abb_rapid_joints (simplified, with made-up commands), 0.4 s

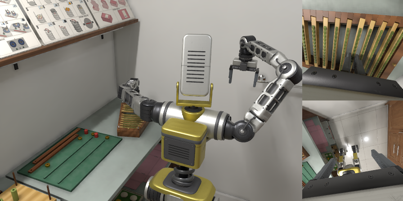R joints 153 29 -121 88 -38 99 -132, 376 -148 434, 0 0 -100, 0 -100 0, 110. L joints 85 58 -99 43 98 -80 -87, 491 559 67, 0 0 -100, 95 32 0, 11. Torso joints 389. Base. Camera -1030 -328 960, 81 41 -42, 44 -90 -1
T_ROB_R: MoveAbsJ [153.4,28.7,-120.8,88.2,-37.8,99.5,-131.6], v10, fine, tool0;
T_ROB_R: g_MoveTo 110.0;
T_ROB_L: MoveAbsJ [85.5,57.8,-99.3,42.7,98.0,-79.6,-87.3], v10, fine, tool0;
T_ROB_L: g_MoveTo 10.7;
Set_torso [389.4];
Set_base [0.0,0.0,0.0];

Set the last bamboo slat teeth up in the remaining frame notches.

T_ROB_L: MoveAbsJ [84.1,57.2,-99.0,41.7,98.4,-78.6,-87.7], v30, fine, tool0;
T_ROB_L: g_MoveTo 0.0;
Set_base [0.2,0.0,0.0];
